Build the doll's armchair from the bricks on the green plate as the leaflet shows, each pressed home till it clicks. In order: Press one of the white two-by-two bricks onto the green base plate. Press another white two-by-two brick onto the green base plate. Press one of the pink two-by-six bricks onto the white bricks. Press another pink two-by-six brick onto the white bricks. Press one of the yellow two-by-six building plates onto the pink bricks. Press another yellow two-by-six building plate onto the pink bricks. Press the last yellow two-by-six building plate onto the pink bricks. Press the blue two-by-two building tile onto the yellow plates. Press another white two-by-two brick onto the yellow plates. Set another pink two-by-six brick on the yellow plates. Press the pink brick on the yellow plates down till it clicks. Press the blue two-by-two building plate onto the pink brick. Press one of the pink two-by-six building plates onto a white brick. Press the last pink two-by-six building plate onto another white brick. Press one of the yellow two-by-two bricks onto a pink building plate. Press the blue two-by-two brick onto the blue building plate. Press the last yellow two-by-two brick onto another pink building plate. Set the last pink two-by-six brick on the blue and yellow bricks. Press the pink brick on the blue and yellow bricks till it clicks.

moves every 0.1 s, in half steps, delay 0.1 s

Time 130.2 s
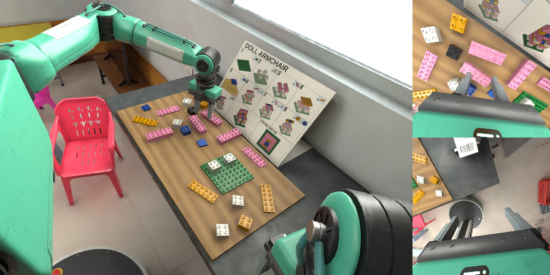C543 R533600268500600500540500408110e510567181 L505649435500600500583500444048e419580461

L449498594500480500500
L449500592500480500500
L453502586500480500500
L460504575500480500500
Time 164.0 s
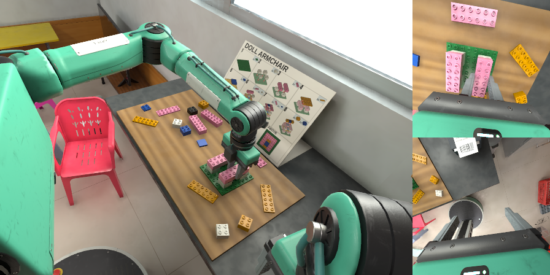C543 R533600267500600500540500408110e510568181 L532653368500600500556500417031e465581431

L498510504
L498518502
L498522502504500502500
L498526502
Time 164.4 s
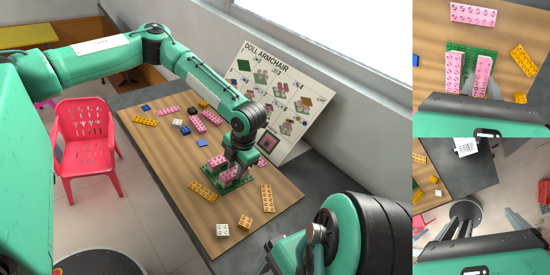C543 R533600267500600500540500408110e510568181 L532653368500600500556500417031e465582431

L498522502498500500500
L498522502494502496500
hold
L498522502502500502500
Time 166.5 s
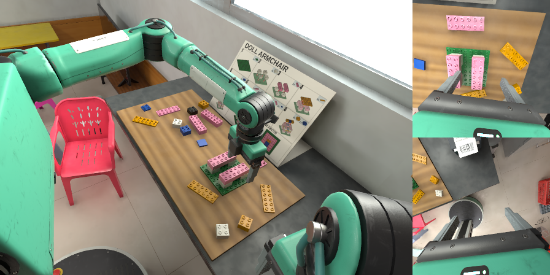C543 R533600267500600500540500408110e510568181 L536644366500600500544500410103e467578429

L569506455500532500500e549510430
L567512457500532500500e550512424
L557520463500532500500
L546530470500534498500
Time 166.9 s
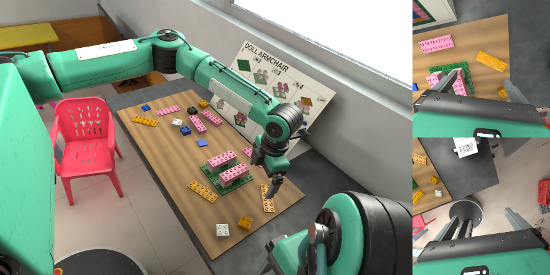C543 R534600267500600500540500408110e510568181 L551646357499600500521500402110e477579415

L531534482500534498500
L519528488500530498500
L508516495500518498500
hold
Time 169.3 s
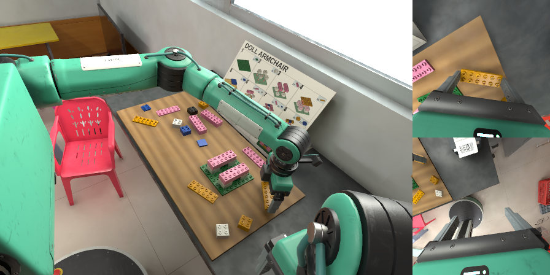C543 R534600267500600500540500408110e510568181 L557657353500600500496500400095e482587405

L477432516500486500500e488458523
L456442532500474500500e476460546
L437466547500468500500
L424490558500466500500
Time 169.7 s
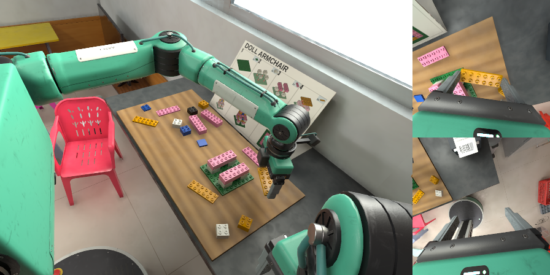C543 R534600267500600500540500408110e510568181 L552644357501600500510500400095e479579412

L417502563498466500500
L418504561498468502500
L428506552500468502500e449494560
L441510541500466502500
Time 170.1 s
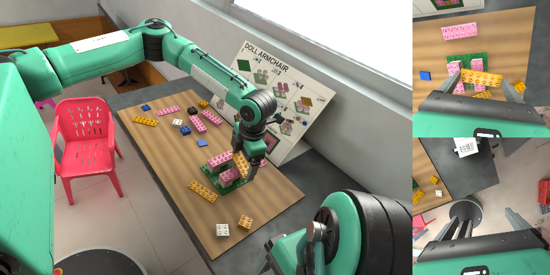C543 R533600267500600500540500408110e510568181 L535644370500600500534500406095e467578429

L462516527500466500500
L479522516500470500500
L491514509500482500500
hold
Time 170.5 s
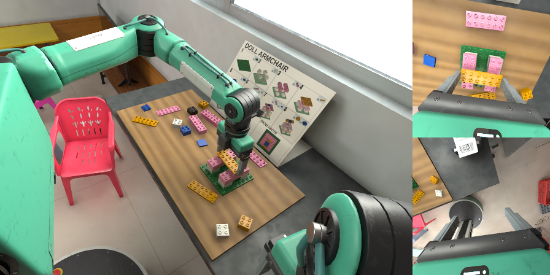C543 R533600267500600500540500408110e510568181 L528648375500600500555500416095e460578436

L496498500500498500500
hold
hold
L498500500
L498502500
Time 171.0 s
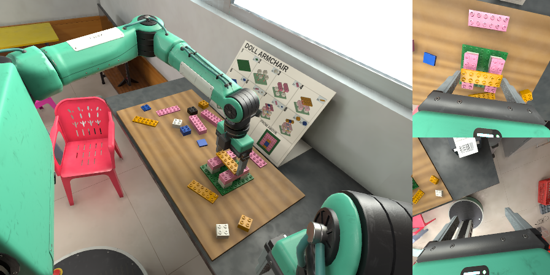C543 R533600267500600500540500408110e510568181 L528648375500600500556500417095e460579437

L498506500
L498506500
L500504502
hold
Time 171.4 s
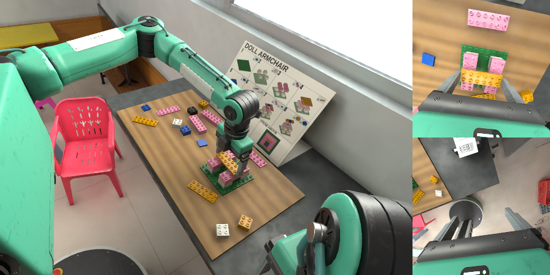C543 R533600267500600500540500408110e510568181 L528649375500600500556500417095e460579437

L496500502
L494500502
L492500501
L494500496
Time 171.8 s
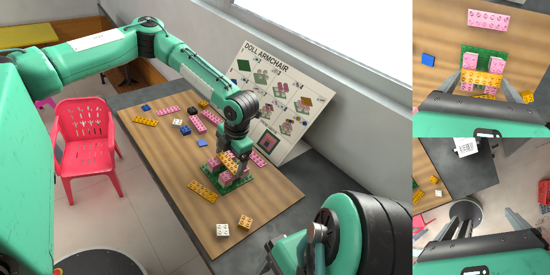C543 R533600267500600500540500408110e510568181 L528650375500600500556500417095e460579437

L498500496
L502500496
L502500500
L498502504
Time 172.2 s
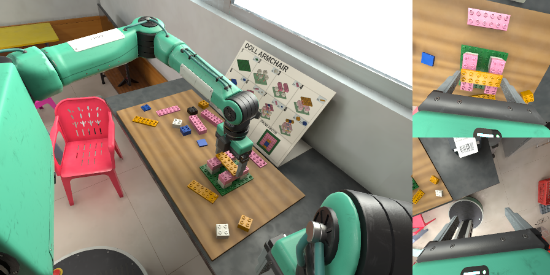C543 R533600267500600500540500408110e510568181 L528650375500600501556501417095e460579436

L496510504
L496516504
L498522504498502502500
L498526504496502504500
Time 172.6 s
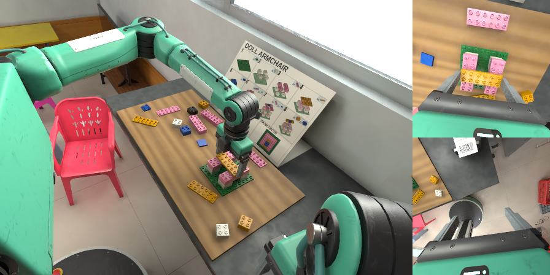C543 R533600267500600500540500408110e510568181 L528650375500600500556500417095e460580437

L498524504500500500500
L496520504506500494500
L496518504504502498500
L496516502498502502500
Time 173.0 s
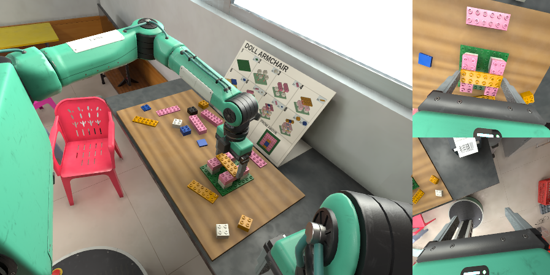C543 R533600267500600500540500408110e510568181 L528651375501600501556500417096e460581437

hold
hold
hold
L496508504
L496500504500502502510e502496498
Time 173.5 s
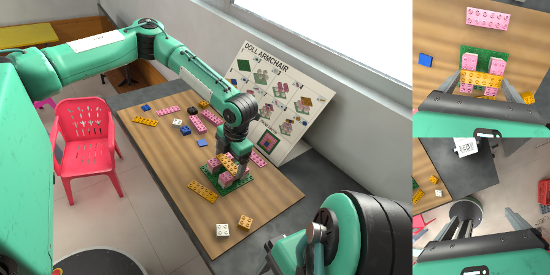C543 R533600267500600500540500408110e510568181 L528651375501600500556500417095e460581437

L496500502500502502508e502494498
hold
L496496500
L496492500
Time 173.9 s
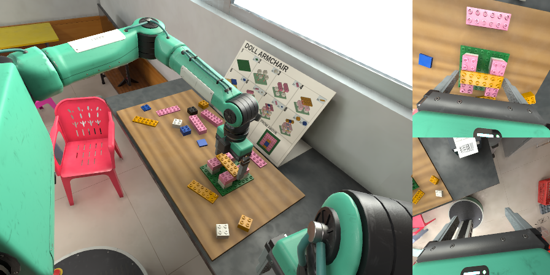C543 R534600267500600500540500408110e510568181 L528652375500600500555500417103e460580436

L498476500
L494460498500498500507
L479456484500490498500
L459462465500480498500
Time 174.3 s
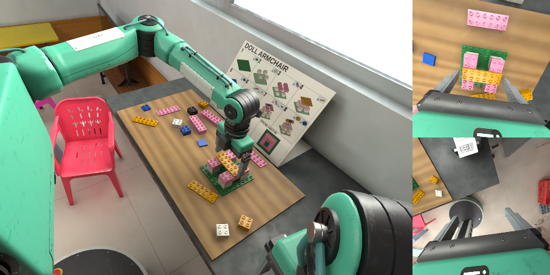C543 R534600267500600500540500408110e510568181 L527647375499600500556501417106e460578437

L442484446500476500500e504488496
L433508437498476500500e507494491
L437528441498476500500e511506489
L448538454500476500500e515520487
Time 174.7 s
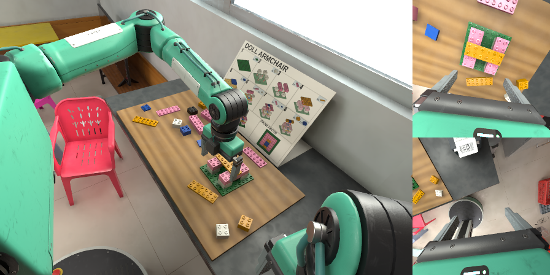C543 R533600267500600500540500408110e510568181 L517643364500600500568500427110e460575436

L465540469500476500500e511526493
L477538482498478500500e509524491
L487522493498486500500
L494506498
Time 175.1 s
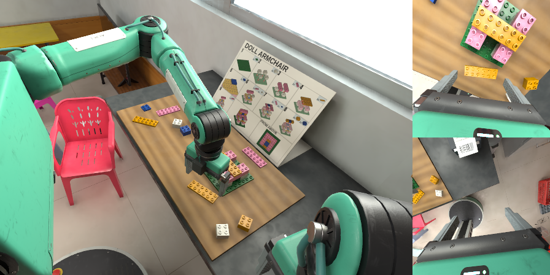C543 R533600267500600500540500408110e510568181 L509652356500600500580500440110e462579434

hold
hold
L498518500
L500534498
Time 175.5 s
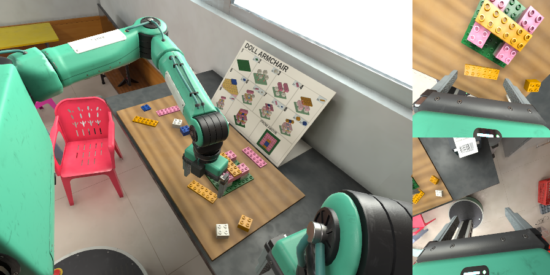C543 R533600267500600500540500408110e510569181 L508653356500600500582500442110e462579435

L498536500
L498528502
L498520502
L496510500
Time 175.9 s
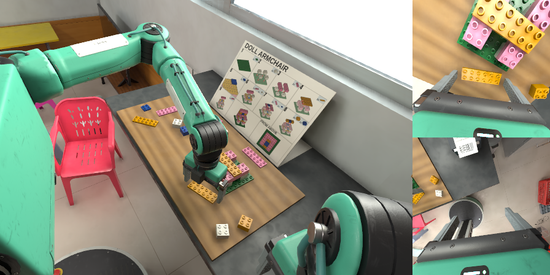C543 R534600267500600500540500408110e510569181 L508660356500600500582500442110e463583434

L498502500
hold
L498498500500498500460
L498498500500498500460
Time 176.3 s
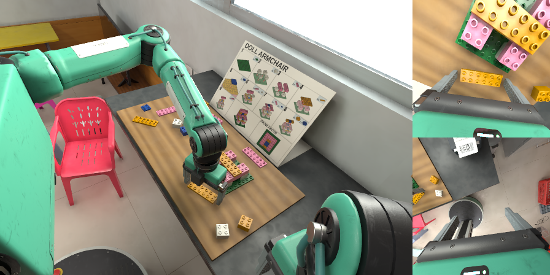C543 R533600267500600500540500408110e510569181 L508662356500600500582500442110e463584434

L498498502500500500460
L498498502500500500490
L496496500500500500490
L496480500500500500490
L498460500
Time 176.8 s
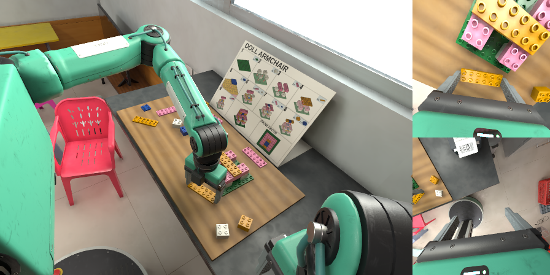C543 R533600267500600500540500408110e510569181 L508661356500600500582500443095e463584434

L498440500e498464500
L500430506500502500500
L520434527500514500500
L540448549500526500500
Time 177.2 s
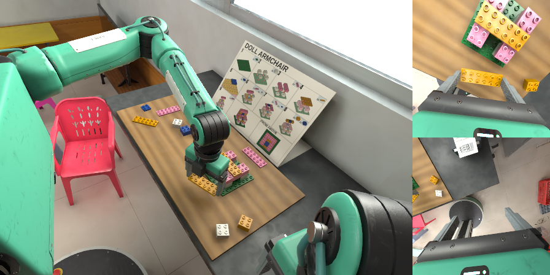C543 R533600267500600500540500408110e510568181 L509650356500600500582500442095e462577434

L549470560500532500500
L547494557500532500500
L531514540500532500500
L516520523502530500500
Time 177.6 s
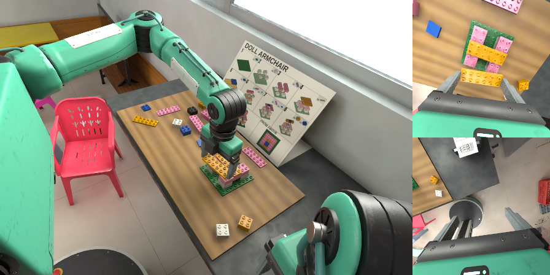C543 R533600267500600500540500408110e510568181 L519643367499600499567500426095e459576437

L505514510502518498500e502502498
L500504502
hold
hold
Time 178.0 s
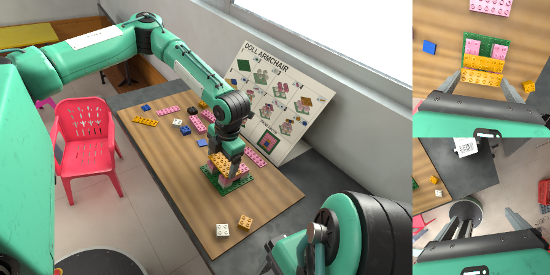C543 R533600267500600500540500408110e510569181 L521647370500600500556500417095e459577437

L496506498
L494514498
L496514500
L498510502
